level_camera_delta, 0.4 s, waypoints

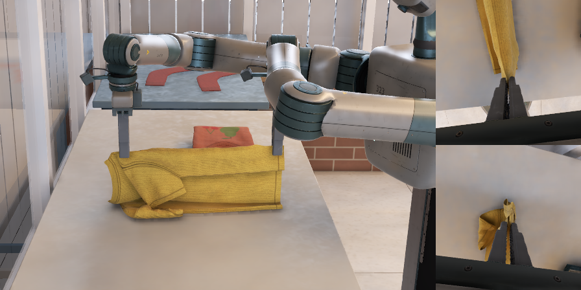R -219 641 1672, -1 100 6, -10 -6 99, 7. L 160 643 1708, 0 100 6, -9 -6 99, 4. Base. Camera 792, 1 35 94, 100 -2 0

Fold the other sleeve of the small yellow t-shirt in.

R502525472501500500501 L503524471502500500497
